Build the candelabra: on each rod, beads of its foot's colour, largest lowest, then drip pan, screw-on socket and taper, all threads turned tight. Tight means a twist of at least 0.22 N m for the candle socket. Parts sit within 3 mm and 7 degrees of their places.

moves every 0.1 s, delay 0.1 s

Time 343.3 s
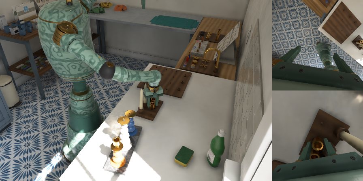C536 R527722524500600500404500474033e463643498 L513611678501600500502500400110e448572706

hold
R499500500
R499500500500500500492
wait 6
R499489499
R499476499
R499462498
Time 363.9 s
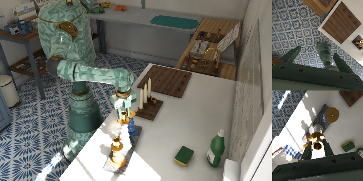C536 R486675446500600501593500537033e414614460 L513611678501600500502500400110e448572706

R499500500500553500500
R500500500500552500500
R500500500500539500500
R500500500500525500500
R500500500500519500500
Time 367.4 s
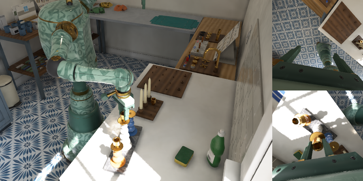C536 R486675446500600501449499586033e414615460 L513611678501600500502500400110e448572706

R499500499500517500500
R499500499500517500500
R499500500500520500500
R499500500500533500500
R499500500500544500500
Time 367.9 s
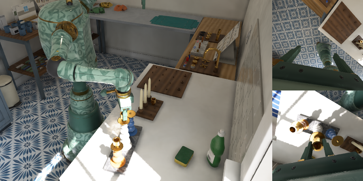C536 R486675446500600501485499599033e414616460 L513611678501600500502500400110e448572706

R499500500500535500500
R499500500500520500500
R499500500500513500500
R499500500500512500500
R499500500500511500500
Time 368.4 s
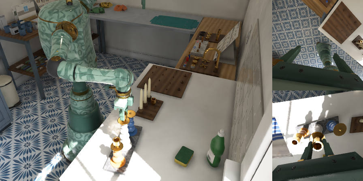C536 R486675446500600501534499594033e414616460 L513611678501600500502500400110e448572706

R499500500500510500500
R499500500500506500500
hold
hold
R499500500500497500510
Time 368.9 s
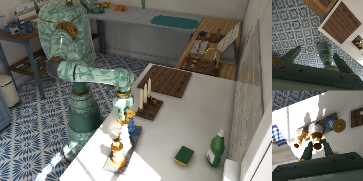C536 R486675446500600501545499589033e414616460 L513611678501600500502500400110e448572706

R499500500500491500500
R499500500500480500500
R500499500500469500500
R500499500500459500500
R500500501500451500500
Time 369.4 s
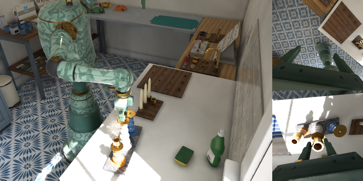C536 R486675446500600501510499599043e414616460 L513611678501600500502500400110e448572706

R500499500500447500500
R500499500500447500500
R499500500500447500500
R499500500500447500500
R500499500500447500500
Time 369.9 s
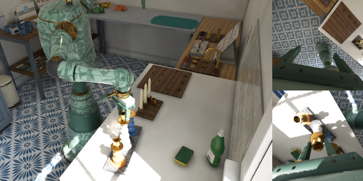C536 R486675446500600501422499562043e415616460 L513611678501600500502500400110e448572706

R500499500500447500500
R500500500500447500500
R499500500500447500500
R499500500500447500500
R500499500500447500500
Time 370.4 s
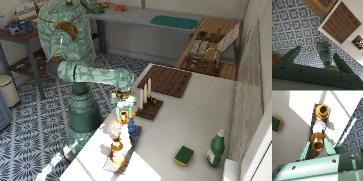C536 R486675446500600501406500467043e415616460 L513611678501600500502500400110e448572706

R500499500500447500500
R500500501500447500500
R500500501500447500500
R499499500500447500500
R499499500500447500500
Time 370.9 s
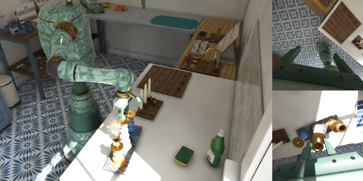C536 R486675446500600500478500402043e415615460 L513611678501600500502500400110e448572706

R500500500501447500500
R500500500501447500500
R500500500500447500500
R499499500500447500500
R499499500500447500500
